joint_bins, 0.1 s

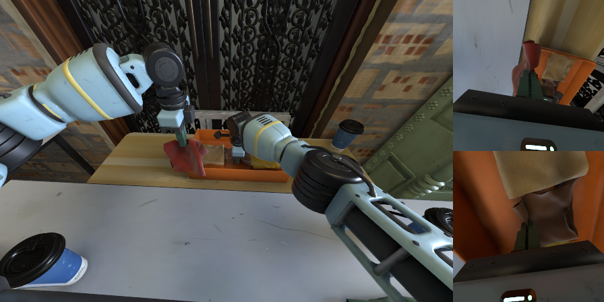R joints 106 -8 -85 28 75 -78 -53, 664 -18 4, 7 0 -100, 100 0 7, 3. L joints 123 31 -80 92 92 -101 151, 545 152 212, 0 1 -100, 100 1 0, 2. Torso joints 360. Base. Head 3 45. Camera 211 4 514, 71 4 -71, 5 -100 0

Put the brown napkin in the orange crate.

128 131 127 134 127 126 132 41 128 128 128 128 128 128 128 0 128 128 128 128 128 128
